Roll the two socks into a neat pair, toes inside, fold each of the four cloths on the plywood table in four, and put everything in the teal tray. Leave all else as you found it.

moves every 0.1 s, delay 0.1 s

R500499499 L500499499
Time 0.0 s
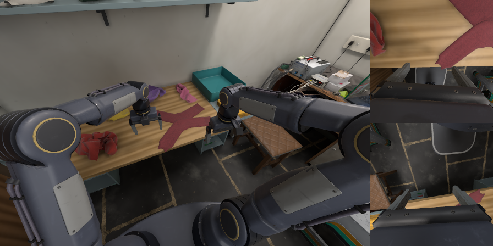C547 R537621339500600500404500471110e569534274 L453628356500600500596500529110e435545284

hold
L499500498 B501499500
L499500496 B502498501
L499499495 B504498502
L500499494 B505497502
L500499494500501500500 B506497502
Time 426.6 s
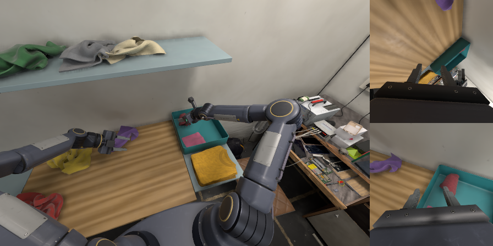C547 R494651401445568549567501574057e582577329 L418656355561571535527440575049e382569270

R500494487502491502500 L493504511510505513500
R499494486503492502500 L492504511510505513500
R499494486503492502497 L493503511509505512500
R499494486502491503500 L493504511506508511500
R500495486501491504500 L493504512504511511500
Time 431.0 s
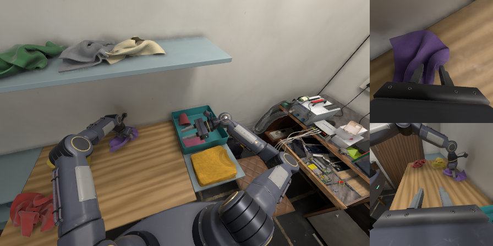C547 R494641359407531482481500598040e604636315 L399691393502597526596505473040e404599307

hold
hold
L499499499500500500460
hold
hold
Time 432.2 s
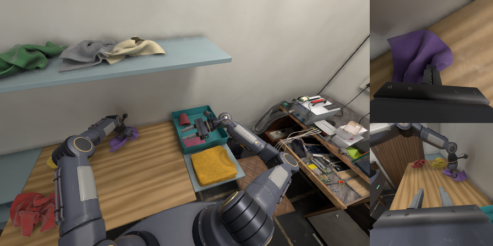C547 R494641359407531482481500598040e604636315 L399691393502597526596505473002e404600307

L498457488
L502461487
L505463486500505500500
L508464483500509500500
L512466480500511499500
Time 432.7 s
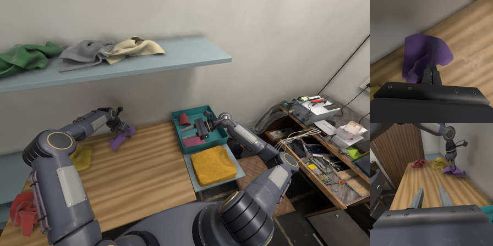C547 R494641359407531482481500598040e604636316 L400669386503596526594506467002e400580298

L516467478499511499500
L520469477499511500500
L523469475500511500500
L525470474500511499500
L524472473499511499500
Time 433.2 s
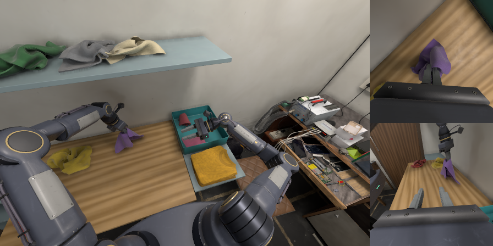C547 R494641359407531482481500598040e604636316 L411653374509596525586505449002e399565287

L524473473499511499500
L523474474500511499500
L521475474499510499500
L520476472498509499500
L520477473498508499500
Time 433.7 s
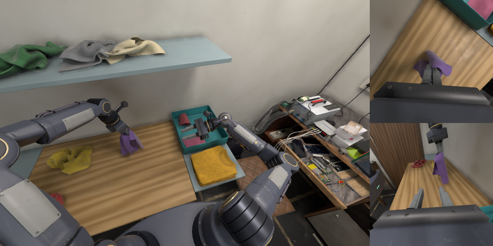C547 R494641359407531482481500598040e604636316 L423639360514597521575503434002e400554276

L520477472499508499500
L521478472499508498500
L520479471498508498500
L520480471498508498500
L520481470498508498500e501491481
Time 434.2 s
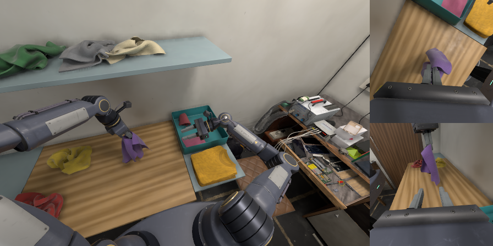C547 R494641359407531482481500598040e604636316 L433629347519597517566500425002e402548267

L520481469498508499500
L520482469498509499500
L521483469498509498500
L520485470498507498500
L512491480499505499500
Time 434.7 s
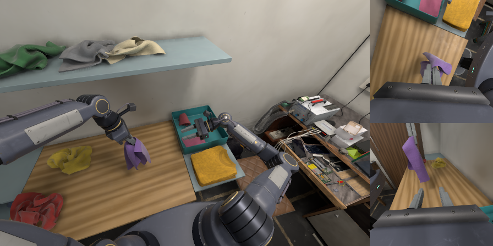C547 R494641359407531482481500598040e604636316 L444619332524597511553496415002e404542255

hold
hold
hold
hold
hold
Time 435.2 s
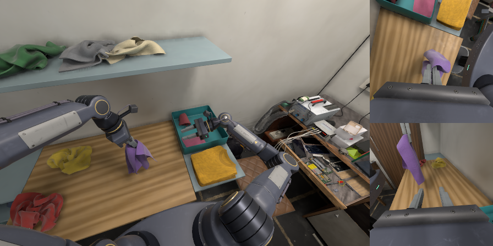C547 R494641359407531482481500598040e604636316 L446618329524597509551495414002e405541252

hold
B496500500
B483500500
B467500500
R501497495501500500500 B456500500
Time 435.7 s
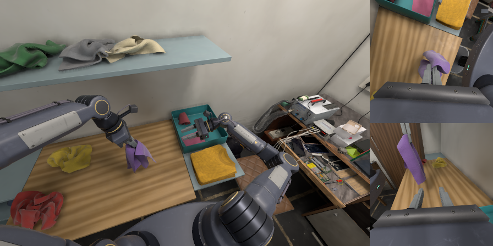C547 R495641358407531482481501598040e605636314 L446619328524597509551495414002e406540250

B455500500
B462500500
R498502502 B476500500
hold
hold
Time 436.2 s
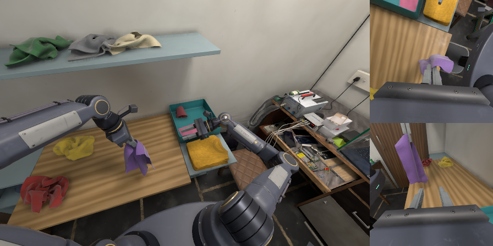C546 R494640360407531482481500598040e603636318 L446618329524597510551496414002e405541254

L499500501
hold
hold
hold
hold
